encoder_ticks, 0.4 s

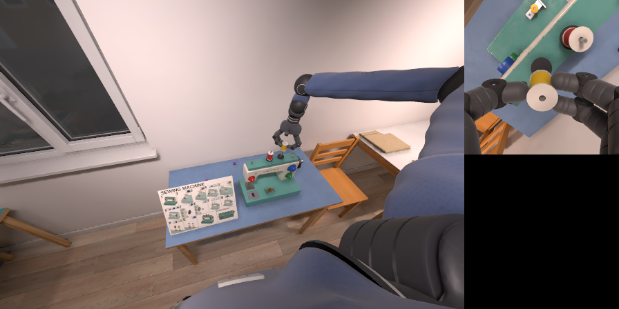R joints 110 69 -122 104 -74 3 89, 672 -564 1122, 2 2 -100, 83 56 2, 24, tips 0 -26 158, 15 19 160, -15 22 160. Torso joints 926. Base. Head -20 45. Camera 133 -38 1744, 66 -24 -71, -34 -94 0
3298,2836,659,3235,1205,2085,3066,24,0,-26,158,15,19,160,-15,22,160,926,0,0,2048,1820,2559

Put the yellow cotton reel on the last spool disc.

3279,2833,659,3230,1222,2077,3063,9,0,-21,156,15,15,159,-15,17,158,926,0,0,2048,1821,2559
